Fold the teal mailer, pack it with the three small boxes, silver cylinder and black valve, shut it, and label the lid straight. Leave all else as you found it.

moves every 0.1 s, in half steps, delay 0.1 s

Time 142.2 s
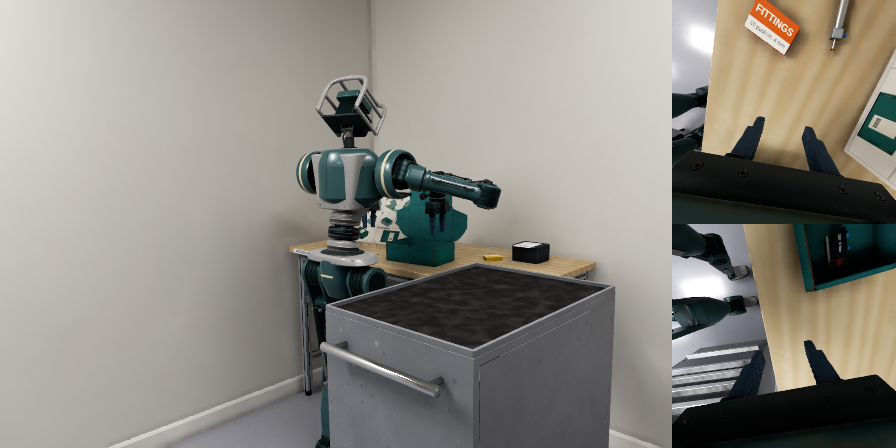C508 R605588796502600502569497572055e635545727 L541601919497600497568504573053e471538898

L499502508500500500500
hold
hold
hold
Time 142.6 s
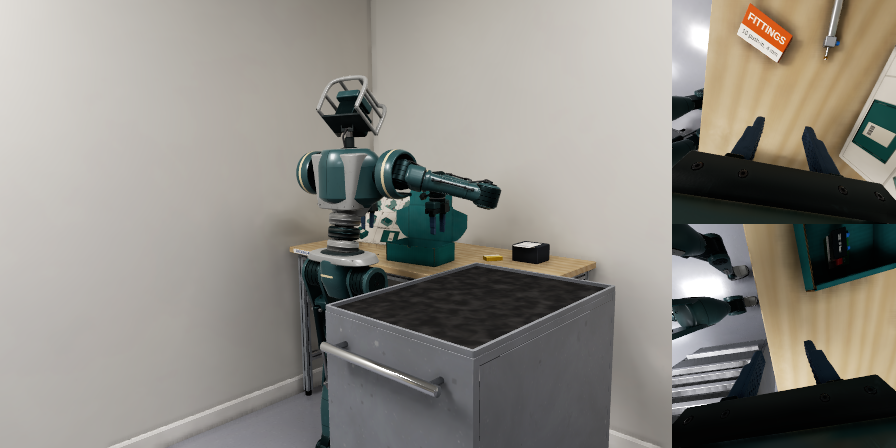C508 R605588796502600502569497572055e635545727 L540602923497600497568505573053e472538898

hold
hold
L502500498
hold
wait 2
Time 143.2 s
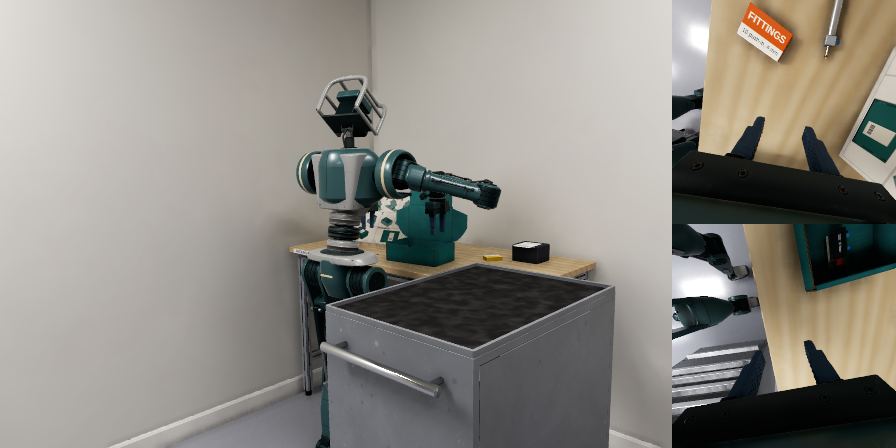C508 R605588796502600502569497572055e635545727 L540602922497600497568504573053e472538898

B502498503
B509492510
B518483521
B526476530
